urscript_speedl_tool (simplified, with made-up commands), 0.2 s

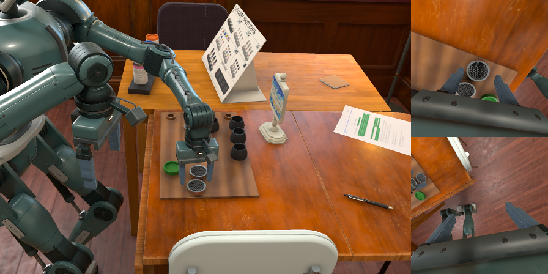R -172 519 627, 1 100 0, -20 0 -98, 110. L 12 781 893, 0 100 0, -97 0 -22, 67. Base. Camera 838, 3 58 81, 100 -5 0

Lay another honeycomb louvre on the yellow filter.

right: speedl(in_tool([0.000, 0.000, 0.000, 0.00, 0.00, 0.00]), a=5)
right: rq_move(0)
left: speedl(in_tool([0.003, 0.002, 0.000, 0.00, 0.00, 0.00]), a=5)
left: rq_move(99)
set_base([0.000, 0.000, 0.00])
